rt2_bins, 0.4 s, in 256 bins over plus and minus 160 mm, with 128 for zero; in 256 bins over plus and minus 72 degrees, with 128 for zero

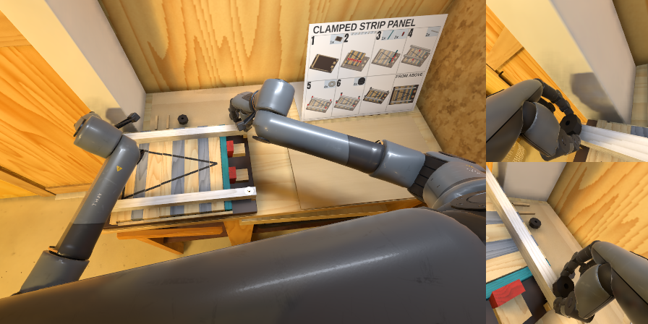R 533 -99 96, 0 2 -100, 93 36 1, 17, tips 17 24 123, 26 71 125, 6 44 74, -13 40 66. L 571 303 95, 20 8 -98, -76 -61 -21, 16, tips 18 -25 123, 26 -70 125, 6 -44 70, -13 -40 62. Base. Head -12 63. Camera 111 -12 679, 44 -9 -89, -21 -98 0

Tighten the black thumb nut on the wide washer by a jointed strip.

0 126 128 128 128 128 51 252 128 132 127 128 125 127 128 128 126 128 128 126 130 128 128 129 128 62 254 128 126 128 128 129 128 128 128 125 128 127 125 128 128 128 128 128
